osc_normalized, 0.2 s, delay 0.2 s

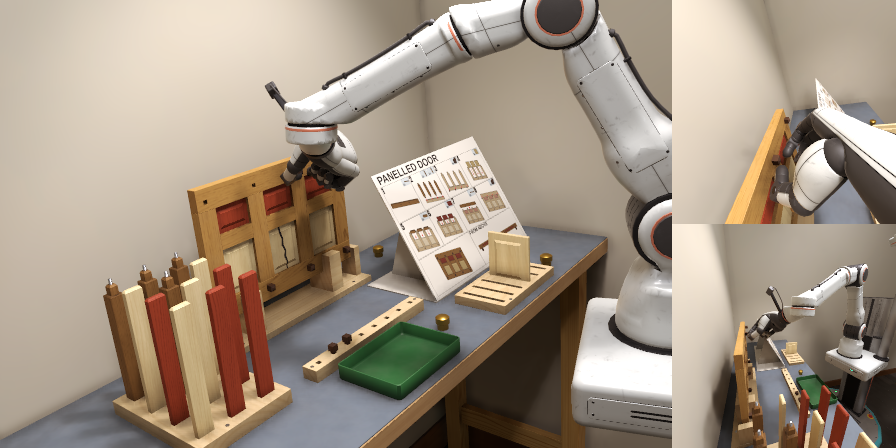R 745 -130 289, 70 -29 -65, -39 -92 0, 7, tips 25 46 154, 25 87 156, 9 62 104, -14 57 93, -30 56 84. Base. Camera 99 1050 610, 42 -85 -30, -91 -41 -11

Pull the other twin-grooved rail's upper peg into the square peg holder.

[0.012, -0.001, 0.002, 0.000, 0.000, 0.000, 0.93, 0.000, 0.006, 0.000, 0.000, -0.007, -0.001, 0.000, 0.000, 0.000, 0.000, -0.001, 0.000, 0.000, 0.000, 0.000, 0.000, 0.000, 0.000]
